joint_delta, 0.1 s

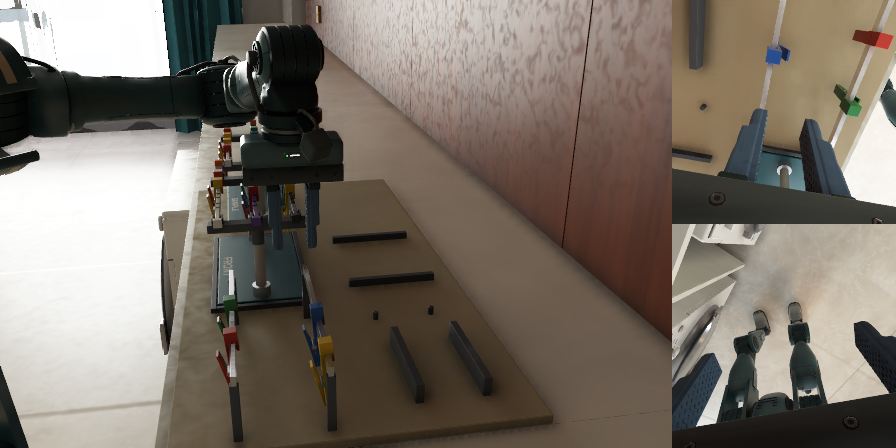R joints 112 39 -89 109 -69 98 -108, 395 -133 258, 0 0 -100, 0 -100 0, 110. L joints 75 67 -59 105 -91 108 -11, 425 359 180, -1 0 -100, -72 -69 1, 29. Torso joints 490. Base. Camera 878 -189 481, -54 75 -37, 82 58 -2

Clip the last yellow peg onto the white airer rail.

R499501500501500499500500 L547410441424476486514500 B500500500
